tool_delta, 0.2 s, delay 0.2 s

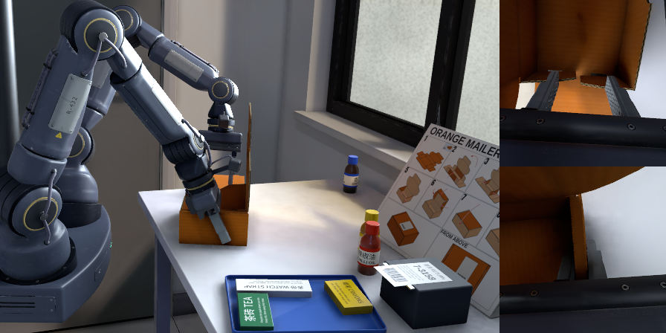R -29 504 1185, 43 90 0, 1 0 -100, 10. L -61 444 1406, -3 97 -26, -100 -3 -1, 59. Base. Camera 1328, 1 28 96, 100 -5 0

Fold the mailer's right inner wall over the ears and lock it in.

R499499502500499499499 L500499500500500500501 B500500500
